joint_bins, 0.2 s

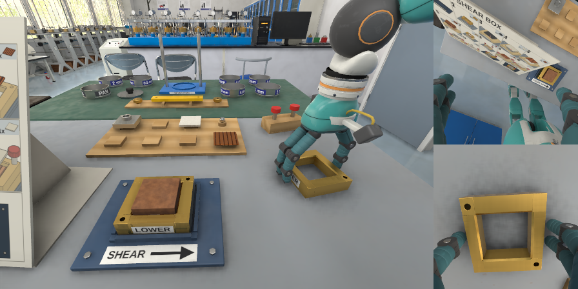R joints 78 82 -95 117 80 -59 -23, 367 -327 20, 0 -1 -100, 21 98 0, 102, tips 0 -60 145, 12 59 147, -12 59 146. L joints 114 56 -67 70 -74 114 -46, 504 206 425, 0 0 -100, 0 -100 0, 126, tips 0 75 145, 12 -74 147, -12 -74 147. Torso joints 482. Base. Head -25 33. Camera 189 -38 257, 76 -35 -54, -42 -91 0

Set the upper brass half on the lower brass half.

128 128 128 128 128 128 128 160 128 139 128 128 118 128 128 117 128 128 128 128 128 128 128 128 255 128 128 128 128 128 128 128 128 128 128 128 128 128 128 128
